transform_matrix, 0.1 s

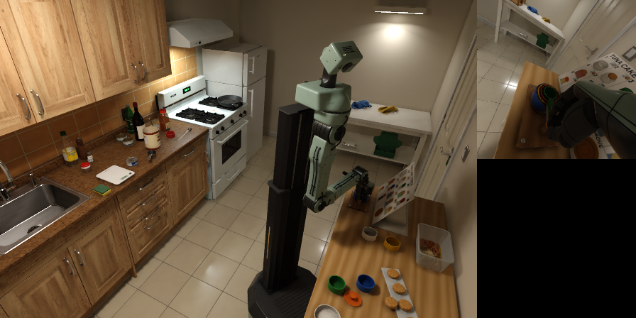R 41 451 950, 0 0 -100, -9 100 0, 21, tips 20 36 148, 31 74 150, 8 77 149, -13 51 68. Base. Camera 883 -957 2085, -73 44 -52, 51 86 1
matrix: -0.996 -0.090 -0.004 0.041 -0.090 0.996 -0.002 0.451 0.004 -0.002 -1.000 0.950; gripper: 0.021; thumb: 0.020 0.036 0.148; index: 0.031 0.074 0.150; middle: 0.008 0.077 0.149; ring: -0.013 0.051 0.068
base: 0.000 0.000 0.000

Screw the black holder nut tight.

matrix: -0.989 0.145 -0.004 0.041 0.145 0.989 -0.001 0.451 0.004 -0.002 -1.000 0.951; gripper: 0.006; thumb: 0.021 0.051 0.144; index: 0.029 0.068 0.148; middle: 0.007 0.068 0.146; ring: -0.013 0.052 0.067
